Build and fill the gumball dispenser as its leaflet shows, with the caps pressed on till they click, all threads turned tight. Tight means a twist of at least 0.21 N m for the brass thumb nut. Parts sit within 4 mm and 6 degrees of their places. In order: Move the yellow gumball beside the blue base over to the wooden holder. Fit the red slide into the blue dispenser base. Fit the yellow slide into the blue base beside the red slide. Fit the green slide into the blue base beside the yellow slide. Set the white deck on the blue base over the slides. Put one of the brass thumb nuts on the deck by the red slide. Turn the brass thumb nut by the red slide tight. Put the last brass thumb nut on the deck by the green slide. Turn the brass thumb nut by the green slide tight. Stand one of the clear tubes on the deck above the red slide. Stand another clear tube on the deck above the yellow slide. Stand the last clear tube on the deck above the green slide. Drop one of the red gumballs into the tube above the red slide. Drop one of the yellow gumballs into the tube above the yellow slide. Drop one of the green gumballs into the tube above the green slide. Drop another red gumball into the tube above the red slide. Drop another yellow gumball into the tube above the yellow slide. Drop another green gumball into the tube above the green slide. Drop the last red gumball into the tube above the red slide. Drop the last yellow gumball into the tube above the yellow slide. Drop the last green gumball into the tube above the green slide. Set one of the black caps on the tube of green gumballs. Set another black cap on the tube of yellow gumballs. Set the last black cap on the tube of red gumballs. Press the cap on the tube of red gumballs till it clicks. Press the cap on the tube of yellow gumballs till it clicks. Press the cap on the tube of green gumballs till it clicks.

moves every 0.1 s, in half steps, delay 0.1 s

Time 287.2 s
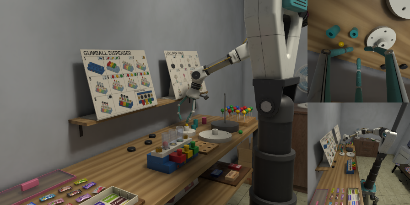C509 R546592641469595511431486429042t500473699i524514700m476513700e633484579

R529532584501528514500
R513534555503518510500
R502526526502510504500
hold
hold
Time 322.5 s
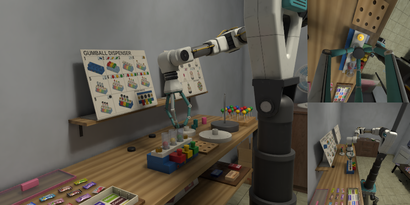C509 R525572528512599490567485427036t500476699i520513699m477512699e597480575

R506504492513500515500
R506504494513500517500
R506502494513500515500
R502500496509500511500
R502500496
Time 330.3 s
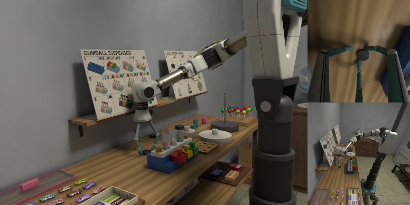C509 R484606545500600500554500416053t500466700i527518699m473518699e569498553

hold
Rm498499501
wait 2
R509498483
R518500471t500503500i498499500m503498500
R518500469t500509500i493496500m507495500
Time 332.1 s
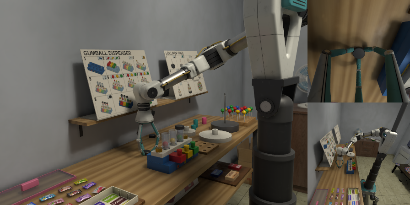C509 R486606541500600500554500416036t500476698i522513699m479512699e571499555

R506458494498498498500
R519438483496490496500
R534430470492482492500e516458531
R549422455489476489500
R559416448487476487500i484488495m517491495
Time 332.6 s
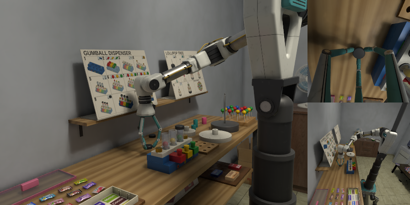C509 R490597538503600497559496420036t500476698i522513699m479512699e573494558

R561408444489480489500
R559400446492486492500
R557396448494492494500
R557398448496494494500
R563416444496490494500e528460524
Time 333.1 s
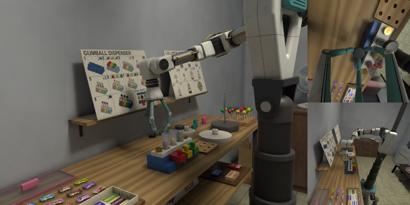C509 R504575527509599492568488428036t500476698i523512699m480513699e580483567

R567442442494488492500i482490494m515490495e525468521
R559474448494488492500
R544500463494490494500
R523510479496494496500
Ri484486494
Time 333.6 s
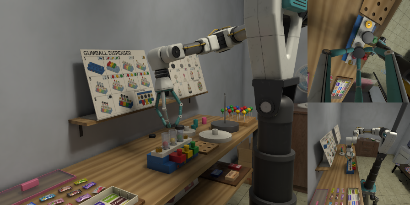C509 R515568518513599489573483433036t500476698i522514699m479511699e584479570

hold
R502500496500500498500
hold
Rm514493495
R500498496
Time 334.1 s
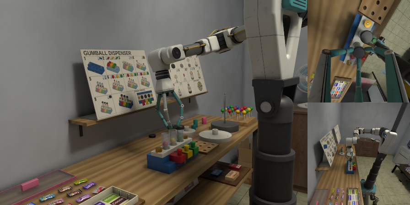C509 R516569517514598489573482434036t500476699i522513699m480511699e584480570

hold
hold
R498500494502500502500
R497502490504500502500
R497506490i484486494m513492496
R500508492
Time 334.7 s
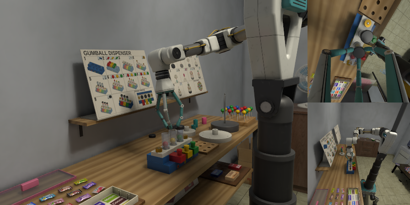C509 R516570517514598489573482434036t500476699i522513699m480511699e583480570

R502508496
R504508496
R506504494502500504500
R506504492504500506500
R506504494509500511500
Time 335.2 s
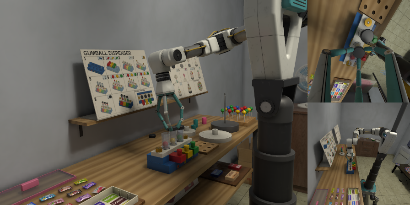C509 R516572516514599490573483434036t500475699i523512699m480511699e583481569

R506504494513500515500
R506504494515500517500
R506504494513500515500
R502502494509500511500
hold
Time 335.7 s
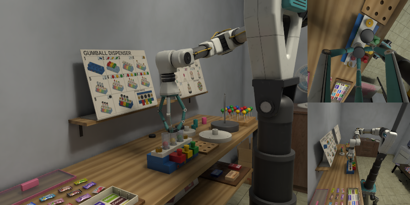C509 R517573516504600498574496433036t500475699i523512699m480511699e586482570

Ri484486493m512493496
hold
hold
hold
Rt500506499i491493498m506496499
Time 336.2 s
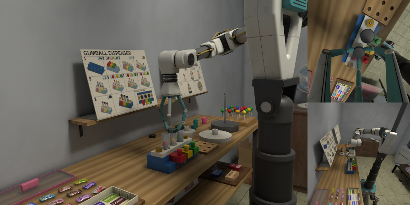C509 R516573516501600500574499433036t500475699i523512699m480511699e587482571

Rt500501500i500500501m500499500
Rt500499500i501500500m499500500
Rt500498500i501500500m499501500
Rt500498500i501500500m498501500
Rt500498500i502501500m497501500
